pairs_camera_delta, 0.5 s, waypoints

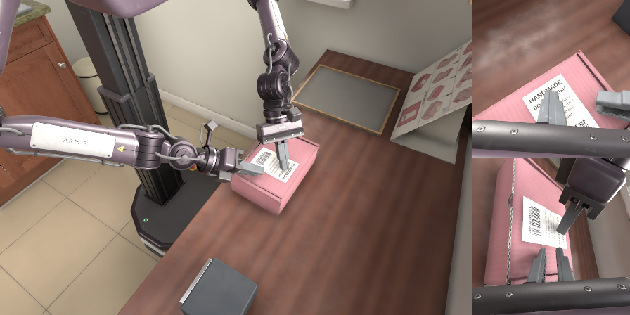R 52 36 731, 86 22 45, 50 -24 -83, 14. L 128 20 749, 18 94 29, -96 23 -17, 0. Base. Camera 679, -1 -64 -77

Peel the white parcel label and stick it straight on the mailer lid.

R: position x=+0 y=+3 z=+2 rotation rx=-0.3 ry=-0.1 rz=+0.3 grip=+1 | L: position x=-52 y=-22 z=+28 rotation rx=+0.7 ry=-0.2 rz=+0.7 grip=+1 | base forward=+0 left=+0 turn_left=+0.0
